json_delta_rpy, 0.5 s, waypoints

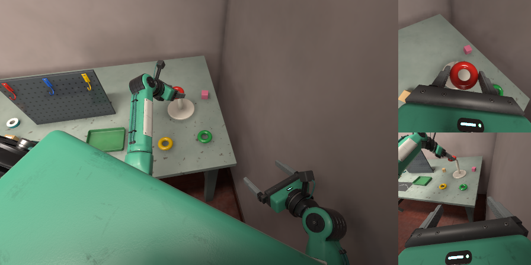R 436 -26 247, 51 72 -47, 82 -57 1, 110. L 666 424 179, 70 -17 -69, -23 -97 1, 69. Camera 117 33 865, 49 25 -84, 45 -89 0

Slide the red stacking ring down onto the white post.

{"right": {"position": {"x": -0.4, "y": 0.0, "z": 0.1}, "rotation": {"roll": 0.0, "pitch": -0.1, "yaw": 0.0}}, "left": {"position": {"x": 38.6, "y": 14.4, "z": 2.2}, "rotation": {"roll": 0.2, "pitch": -0.4, "yaw": -0.2}, "grip": 0.54}}
